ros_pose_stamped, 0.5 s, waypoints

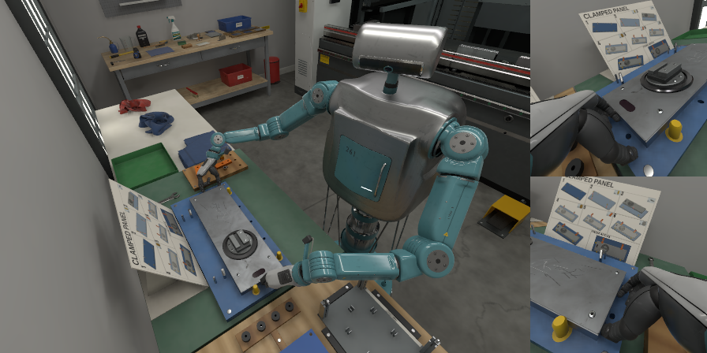R 493 -485 16, 7 46 -89, 99 -13 1, 37, tips 12 11 124, 14 82 125, 6 44 74. L 547 36 15, -16 -40 -90, -93 37 0, 36, tips 15 -11 124, 13 -80 125, 6 -44 74. Base. Camera 803 399 828, -43 -63 -65, -79 61 -7
right_pose: {position: {x: 0.4931, y: -0.4846, z: 0.0165}, orientation: {x: -0.730, y: -0.640, z: -0.183, w: 0.155}}
right_gripper: {position: 0.0366}
right_thumb: {thumb_x: 0.0120, thumb_y: 0.0114, thumb_z: 0.1242}
right_index: {index_x: 0.0141, index_y: 0.0823, index_z: 0.1248}
right_middle: {middle_x: 0.0060, middle_y: 0.0436, middle_z: 0.0741}
left_pose: {position: {x: 0.5471, y: 0.0357, z: 0.0154}, orientation: {x: 0.549, y: -0.806, z: 0.124, w: 0.184}}
left_gripper: {position: 0.0360}
left_thumb: {thumb_x: 0.0151, thumb_y: -0.0108, thumb_z: 0.1244}
left_index: {index_x: 0.0135, index_y: -0.0800, index_z: 0.1245}
left_middle: {middle_x: 0.0061, middle_y: -0.0436, middle_z: 0.0742}
base: {forward: 0.0000, left: 0.0000, turn_left: 0.000}

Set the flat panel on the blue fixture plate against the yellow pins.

right_pose: {position: {x: 0.4923, y: -0.4689, z: 0.0146}, orientation: {x: -0.726, y: -0.643, z: -0.183, w: 0.160}}
right_thumb: {thumb_x: 0.0188, thumb_y: 0.0108, thumb_z: 0.1249}
right_index: {index_x: 0.0155, index_y: 0.0821, index_z: 0.1250}
right_middle: {middle_x: 0.0060, middle_y: 0.0437, middle_z: 0.0738}
left_pose: {position: {x: 0.5360, y: 0.0244, z: 0.0149}, orientation: {x: 0.551, y: -0.804, z: 0.125, w: 0.188}}
left_gripper: {position: 0.0379}
left_thumb: {thumb_x: 0.0150, thumb_y: -0.0117, thumb_z: 0.1240}
left_index: {index_x: 0.0164, index_y: -0.0842, index_z: 0.1254}
left_middle: {middle_x: 0.0061, middle_y: -0.0437, middle_z: 0.0747}
base: {forward: -0.0001, left: -0.0001, turn_left: 0.000}
